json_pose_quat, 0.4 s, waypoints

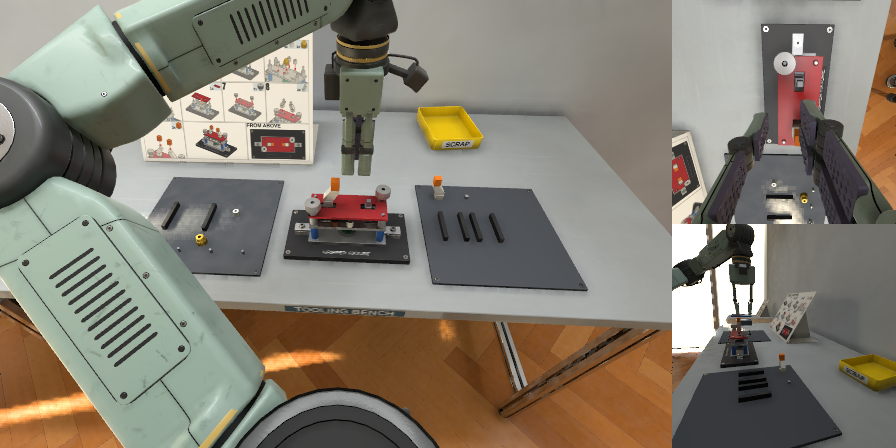R 655 -27 1025, 1 0 -100, -100 4 -1, 30. Base. Camera 235 1 1320, 68 1 -73, 1 -100 0
{"arm": {"position": [0.655, -0.027, 1.025], "rotation": [0.003, -0.694, 0.720, -0.005], "gripper": 0.030}, "base": [0.000, 0.000, 0.000]}

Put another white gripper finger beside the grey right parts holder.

{"arm": {"position": [0.637, 0.009, 1.022], "rotation": [0.001, -0.694, 0.720, 0.001]}}
